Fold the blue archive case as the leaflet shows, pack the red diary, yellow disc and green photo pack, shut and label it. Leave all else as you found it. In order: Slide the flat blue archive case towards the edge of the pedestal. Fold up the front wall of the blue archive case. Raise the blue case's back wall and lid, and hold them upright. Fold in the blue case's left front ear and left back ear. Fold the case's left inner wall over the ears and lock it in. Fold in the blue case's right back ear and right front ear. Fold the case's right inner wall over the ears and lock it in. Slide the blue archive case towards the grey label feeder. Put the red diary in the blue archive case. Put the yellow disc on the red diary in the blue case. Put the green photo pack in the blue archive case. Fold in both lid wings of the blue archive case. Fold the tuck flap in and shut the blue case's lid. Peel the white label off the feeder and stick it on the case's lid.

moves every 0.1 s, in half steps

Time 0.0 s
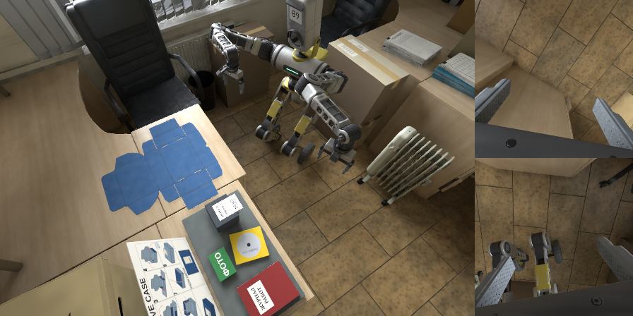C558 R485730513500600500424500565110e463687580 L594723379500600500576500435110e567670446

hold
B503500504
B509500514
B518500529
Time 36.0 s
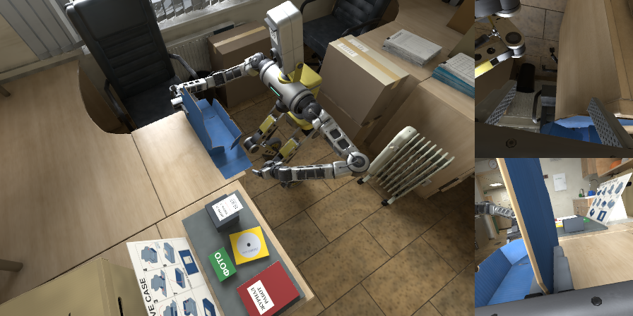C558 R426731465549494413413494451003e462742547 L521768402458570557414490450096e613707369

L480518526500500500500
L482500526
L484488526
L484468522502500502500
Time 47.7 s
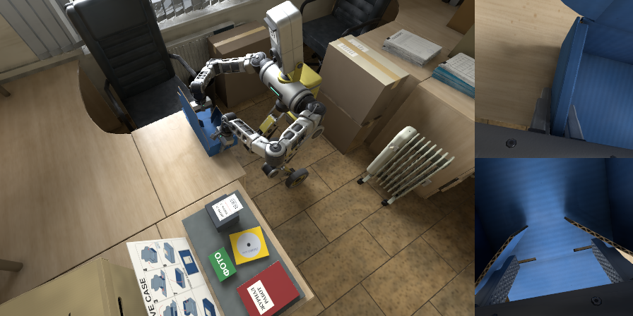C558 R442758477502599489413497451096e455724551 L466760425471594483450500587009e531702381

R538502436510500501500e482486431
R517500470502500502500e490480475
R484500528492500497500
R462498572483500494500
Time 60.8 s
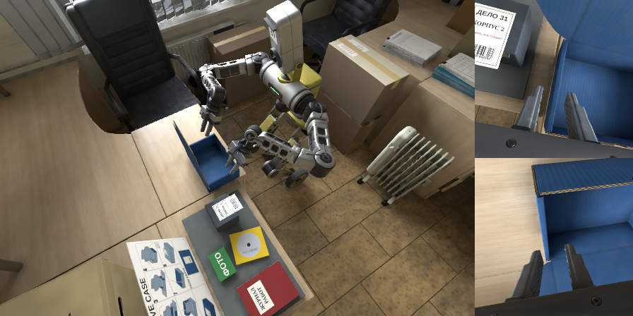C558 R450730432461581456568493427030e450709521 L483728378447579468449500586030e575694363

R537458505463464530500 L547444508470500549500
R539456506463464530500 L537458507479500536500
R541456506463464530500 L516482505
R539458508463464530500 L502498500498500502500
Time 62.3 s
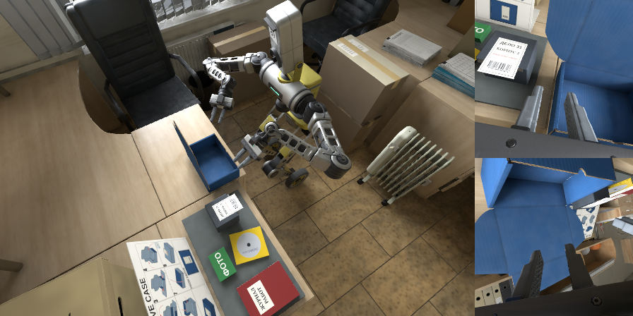C558 R465714435470533410595500468030e452717546 L490719379430557458448500586030e588697362

hold
hold
B499500495
B498500487
B498500479
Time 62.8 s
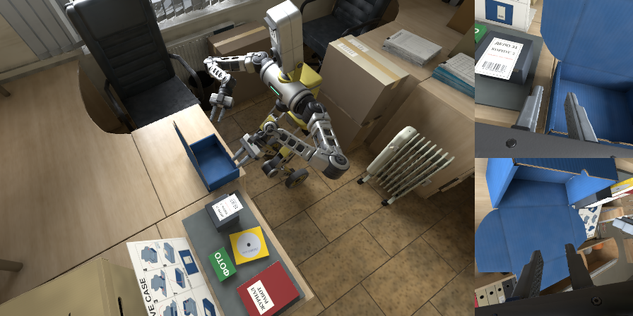C558 R464714437467533411594500466030e453717548 L488719381429557459450500587030e587697362

B497500471
L498502500 B495500462
R500500502 L498500502 B494500454
B494500448
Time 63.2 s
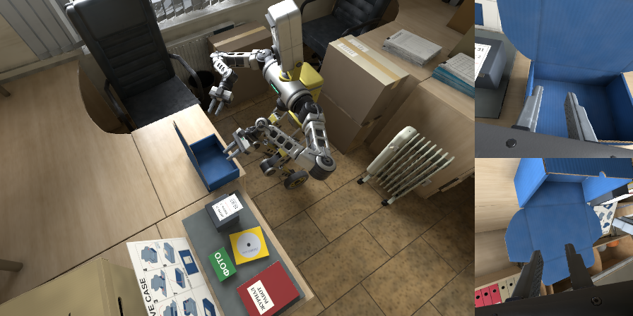C558 R460714451457533416589500454030e462717561 L477719392424557468461500592030e574697361

B493501442
B492501436
R500500502 Le500492502 B491501430
R498500502 L500500502 B491500426
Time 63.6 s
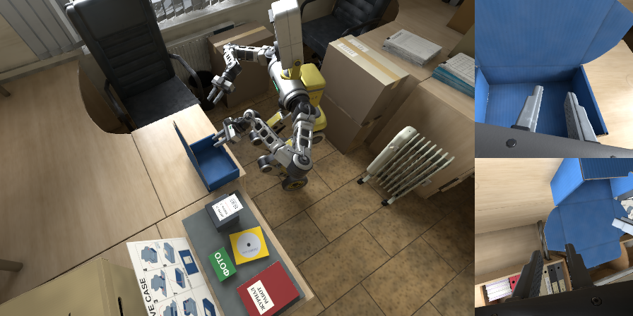C558 R457714474441533426578500438030e480717580 L462719412420557484480500598030e552696363

B491500422
B490501420
B490501418
L500500500 B490501417
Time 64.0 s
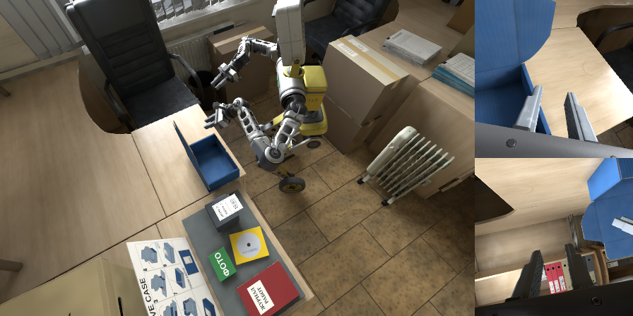C558 R459714498427533440564500423030e508717599 L451719437418557501501500600030e526696371

B490501417
B489501418
B490500419
B491500422
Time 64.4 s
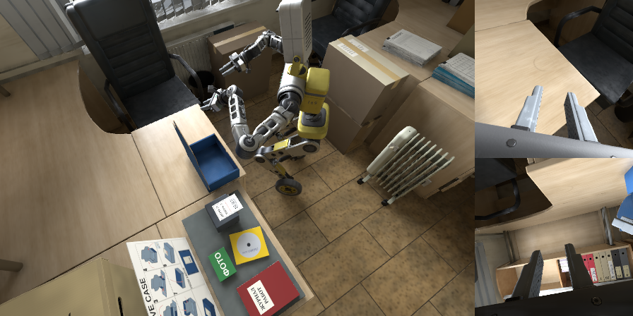C558 R470714528413532462540500408030e541717611 L445719472422557524529500596030e502696386

B491501425
B491501429
B492501434
B493500441
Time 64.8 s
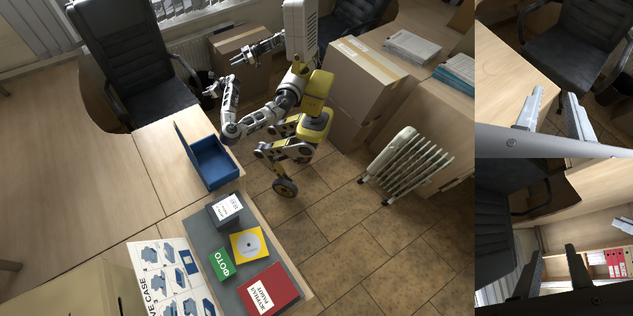C558 R483714548407533481520500402030e571717615 L447719498428557539548500588030e484696403

L500500498 B493500447
B494500453
R500500498 B495500461
B496500469
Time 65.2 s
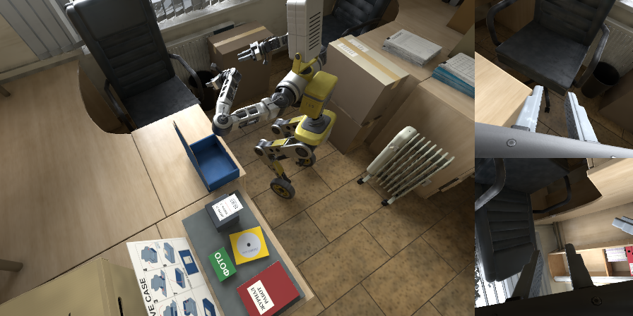C558 R494714559406533494507500400030e591717614 L452719514434557548559500581030e475696416

B497500477
L500500498 B498500485
R498500498
L500500498 B495500499
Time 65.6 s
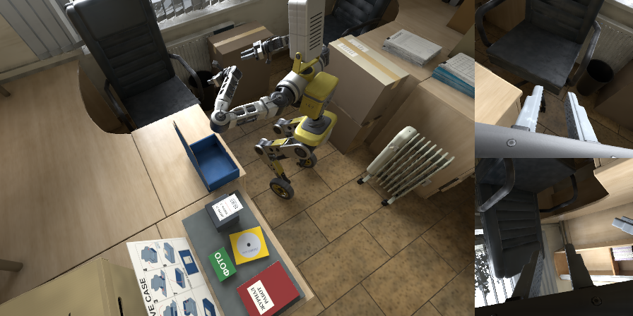C558 R497714562405533497503500400030e597717613 L453719519436557551562500578030e472696421

B485500500
B473500500
B462500500
B452500500
